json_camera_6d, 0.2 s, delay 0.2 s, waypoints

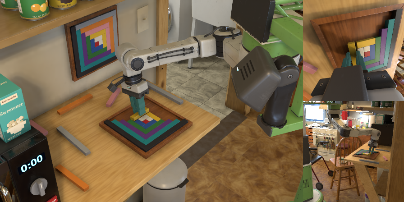R -46 35 1435, 15 87 47, 70 24 -67, 19. Base. Camera 1921, 0 -80 -60
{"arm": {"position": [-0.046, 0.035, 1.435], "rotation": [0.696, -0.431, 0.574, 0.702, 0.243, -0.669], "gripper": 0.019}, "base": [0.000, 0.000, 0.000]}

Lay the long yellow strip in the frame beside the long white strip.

{"arm": {"position": [-0.045, 0.043, 1.432], "rotation": [0.696, -0.434, 0.572, 0.702, 0.242, -0.670], "gripper": 0.000}, "base": [0.000, 0.000, 0.000]}
